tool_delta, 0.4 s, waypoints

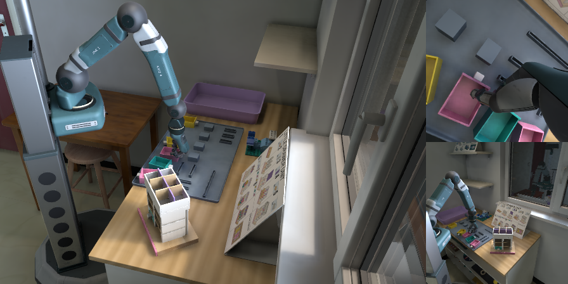R -136 893 1205, -56 79 24, 73 61 -31, 0, tips 51 41 119, 20 48 122, 6 41 64. Base. Camera 948, 3 56 83, 100 -5 0

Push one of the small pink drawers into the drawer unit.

R500511512499500500500t500500500i500500499m500501500 B500500500
